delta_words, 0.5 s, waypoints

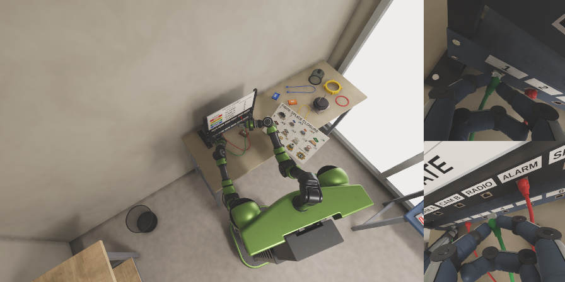R 149 1526 897, -56 71 43, 81 38 44, 0, tips 0 -12 148, 12 10 144, -12 -22 97. L -36 1632 830, -30 70 65, 66 -35 67, 0, tips 0 10 146, 12 -13 147, -12 22 97. Base. Camera 2552, -4 89 45, 100 5 0

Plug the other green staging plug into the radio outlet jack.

R right 1t500511496i500486494m500500499 L right 2 away 7 ccw 8t500490496i500516493m500500500 B500500500
